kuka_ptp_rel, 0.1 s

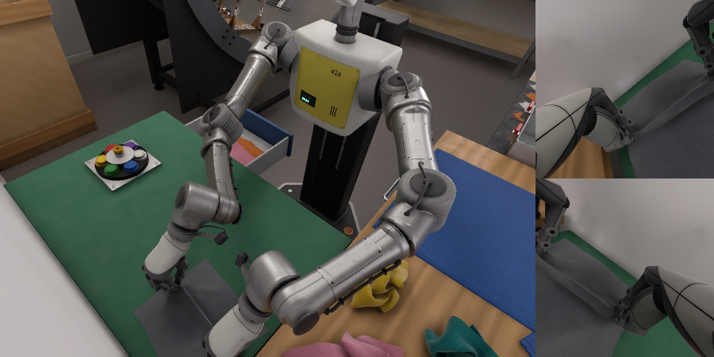R joints 73 1 -49 48 25 -73 56, 821 97 855, 2 0 -100, 100 0 2, 0, tips 16 35 134, 25 48 134, 6 49 134, -11 47 60. L joints 77 52 -80 54 -94 44 -162, 830 294 854, 1 0 -100, -100 7 -1, 0, tips 17 -39 135, 26 -53 135, 7 -53 135, -11 -45 61. Torso joints 629. Base. Camera 954 472 1593, -54 -44 -71, -67 74 6

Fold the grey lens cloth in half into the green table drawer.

R: PTP_REL {A1 0.11, A2 0.34, A3 0.35, A4 0.93, A5 0.04, A6 -0.85, A7 -0.09}
L: PTP_REL {A1 0.40, A2 0.30, A3 0.06, A4 0.35, A5 0.06, A6 0.46, A7 0.10}
